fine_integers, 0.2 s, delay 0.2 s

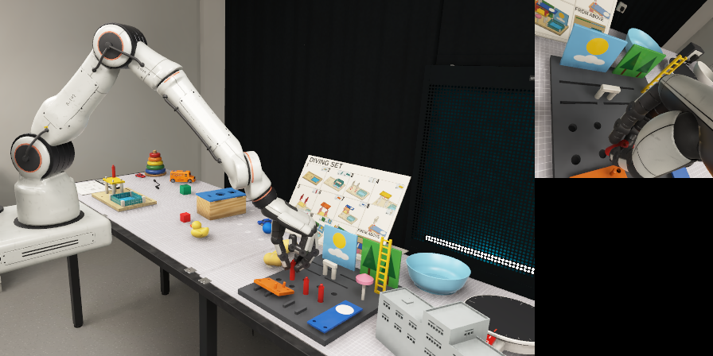R 503 -487 84, 0 0 -100, 79 -62 0, 3, tips 21 53 176, 34 75 178, 8 80 178, -14 59 83, -31 58 75. Base. Camera -280 -1204 587, 67 70 -25, 73 -68 3
50341,-48729,8425,-28216,-13737,17,316,2119,5302,17645,3364,7530,17763,835,7964,17796,-1431,5905,8337,-3067,5801,7514,0,0,0

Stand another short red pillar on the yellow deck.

50214,-44704,13642,-27810,-14552,-20,0,2140,5767,17522,3257,7324,17713,825,7674,17680,-1453,5929,8323,-2985,5783,7576,0,4,1
